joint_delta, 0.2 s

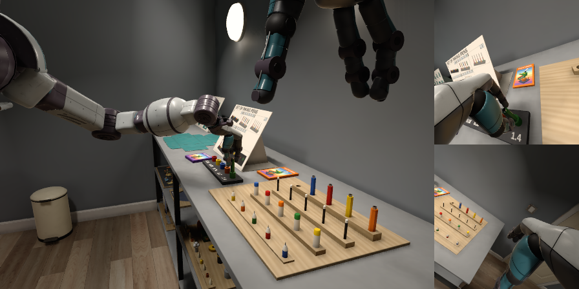R joints 42 108 -3 130 88 -61 43, 546 -408 406, 0 0 -100, 100 0 0, 119, tips 21 -14 152, 30 130 154, 6 130 155. L joints 69 48 -48 107 24 -89 72, 772 315 93, 5 3 -100, -86 -51 -6, 16, tips 21 -33 153, 23 -83 155, 9 -54 93. Torso joints 461. Base. Camera 323 -657 415, 36 90 -23, 93 -37 -2

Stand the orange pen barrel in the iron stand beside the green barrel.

R501500500500500500500500 L522503504511519476494499t500500500i500500500m500500500 B500500500
